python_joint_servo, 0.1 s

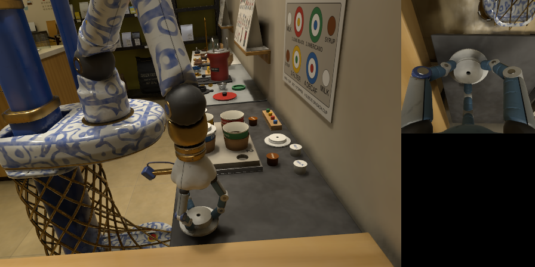R joints 43 42 -10 110 13 29 -123, 331 -345 40, 0 -1 -100, 49 87 -1, 53, tips 0 -34 146, 30 18 146, -30 17 146. Torso joints 528. Base. Camera 369 -808 453, -3 90 -43, 100 -1 -9
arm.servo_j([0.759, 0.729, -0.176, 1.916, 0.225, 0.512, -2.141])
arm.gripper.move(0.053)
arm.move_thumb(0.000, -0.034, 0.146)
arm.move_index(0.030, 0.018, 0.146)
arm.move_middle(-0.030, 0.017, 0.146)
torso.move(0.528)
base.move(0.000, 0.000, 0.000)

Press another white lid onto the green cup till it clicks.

arm.servo_j([0.667, 0.649, -0.189, 1.985, 0.217, 0.527, -2.093])
arm.gripper.move(0.038)
arm.move_thumb(0.000, -0.024, 0.143)
arm.move_index(0.016, 0.010, 0.142)
arm.move_middle(-0.017, 0.010, 0.142)
